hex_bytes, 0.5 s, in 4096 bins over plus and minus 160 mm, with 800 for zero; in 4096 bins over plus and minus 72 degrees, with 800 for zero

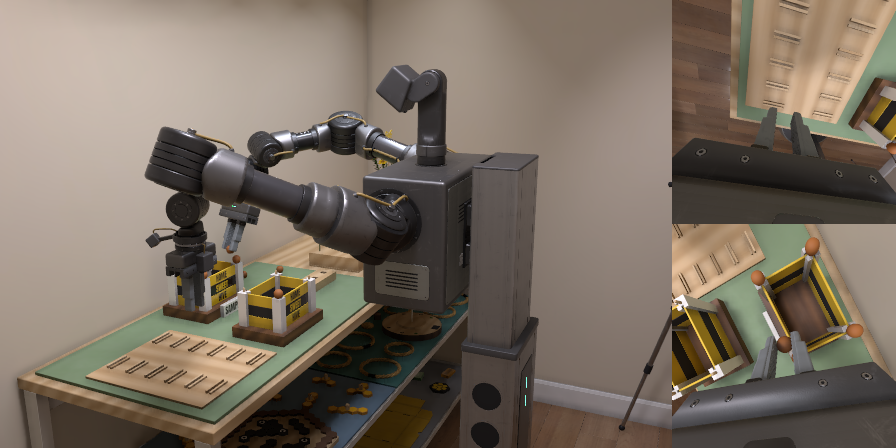R -299 545 1871, -29 91 -31, -74 -1 67, 21. L -307 536 1415, 0 100 0, 46 0 89, 21. Base. Camera 727, 0 25 97, 100 2 0

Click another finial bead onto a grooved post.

B50204997800800800FFF800800800800800800CF6800800800
